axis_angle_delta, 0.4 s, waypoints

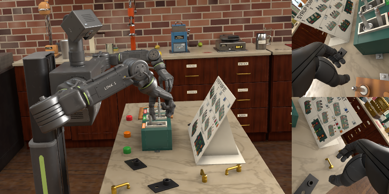R 392 -331 1053, 0 1 -100, 85 52 0, 41, tips 13 12 105, 20 66 106, 5 66 105, -8 34 55, -18 32 50. L 416 424 954, -1 -1 -100, -61 79 0, 25, tips 12 -21 104, 20 -58 106, 5 -58 105, -8 -34 56, -18 -32 50. Base. Camera 393 -1601 1448, -4 97 -25, 100 3 -5

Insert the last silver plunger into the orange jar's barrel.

right position: 0.0 0.0 0.0; gripper: 4.2; thumb: 0.0 -0.1 0.0; index: 0.0 0.0 0.0; middle: 0.0 0.0 0.0; ring: 0.0 0.0 0.0; little: 0.0 0.0 -0.1
left position: 0.4 3.4 -1.7; rotation: 0.33 0.04 0.94 2.1; gripper: 2.5; thumb: 0.0 0.0 0.0; index: 0.0 -0.1 0.0; ring: 0.0 0.1 -0.1; little: 0.0 0.0 0.0
base: 0.0 0.0 0.0
